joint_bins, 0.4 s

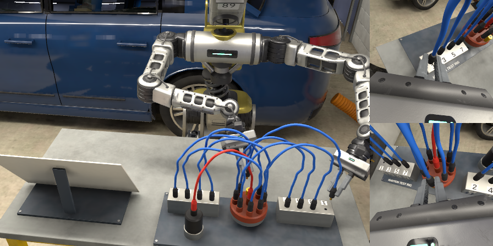R joints 83 8 -96 91 38 -62 74, 536 107 158, 67 33 -67, 42 -91 -2, 15. L joints 95 65 -115 73 143 -37 -63, 582 378 139, 57 -48 -67, -65 -76 0, 15. Torso joints 465. Base. Camera 1454 17 970, -81 -10 -57, -12 99 0

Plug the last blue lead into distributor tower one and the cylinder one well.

124 118 127 104 129 139 121 1 110 116 145 113 126 128 128 0 128 128 128 128
